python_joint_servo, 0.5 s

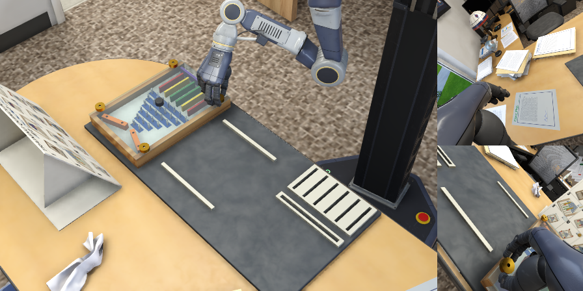R joints 64 -4 6 117 37 -100 -66, 271 -396 71, 0 0 -100, 99 12 0, 25, tips 15 27 124, 24 66 125, 6 66 125, -9 41 66, -21 39 60. L joints 74 82 -32 115 83 -115 29, 371 334 413, 0 0 -100, -100 0 0, 96, tips 15 12 123, 21 -106 124, 4 -106 125, -13 -107 122, -28 -104 102. Torso joints 555. Base. Camera 1179 297 1189, -52 -40 -76, -58 82 -4
right.servo_j([1.116, -0.067, 0.100, 2.037, 0.650, -1.750, -1.149])
right.gripper.move(0.025)
right.move_thumb(0.015, 0.027, 0.124)
right.move_index(0.024, 0.066, 0.125)
right.move_middle(0.006, 0.066, 0.125)
right.move_ring(-0.009, 0.041, 0.066)
right.move_little(-0.021, 0.039, 0.060)
left.servo_j([1.286, 1.423, -0.566, 2.009, 1.446, -2.011, 0.500])
left.gripper.move(0.096)
left.move_thumb(0.015, 0.012, 0.123)
left.move_index(0.021, -0.106, 0.124)
left.move_middle(0.004, -0.106, 0.125)
left.move_ring(-0.013, -0.107, 0.122)
left.move_little(-0.028, -0.104, 0.102)
torso.move(0.555)
base.move(0.000, 0.000, 0.000)

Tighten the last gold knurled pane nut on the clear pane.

right.servo_j([1.113, 0.015, 0.113, 1.965, 0.687, -1.879, -1.293])
right.gripper.move(0.006)
right.move_thumb(0.016, 0.039, 0.121)
right.move_index(0.023, 0.058, 0.124)
right.move_middle(0.006, 0.060, 0.124)
right.move_ring(-0.009, 0.041, 0.063)
right.move_little(-0.021, 0.039, 0.057)
left.servo_j([1.288, 1.424, -0.564, 2.011, 1.449, -2.013, 0.501])
